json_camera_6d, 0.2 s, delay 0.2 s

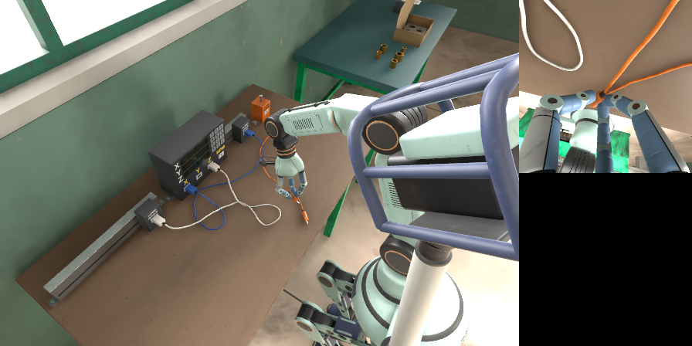R 117 65 1047, 22 83 51, 80 -45 40, 6, tips 0 -23 144, 4 0 144, -6 0 145. Base. Camera 885, 1 -65 -76
{"arm": {"position": [0.117, 0.065, 1.047], "rotation": [-0.567, -0.321, 0.759, 0.795, -0.455, 0.401], "gripper": 0.006, "thumb": [0.000, -0.023, 0.144], "index": [0.004, 0.000, 0.144], "middle": [-0.006, 0.000, 0.145]}, "base": [0.000, 0.000, 0.000]}

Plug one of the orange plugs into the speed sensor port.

{"arm": {"position": [0.117, 0.034, 1.067], "rotation": [-0.782, -0.218, 0.584, 0.575, -0.616, 0.539], "gripper": 0.021, "thumb": [0.000, -0.006, 0.136], "index": [-0.022, -0.013, 0.124], "middle": [0.021, -0.012, 0.123]}, "base": [0.000, 0.000, 0.000]}
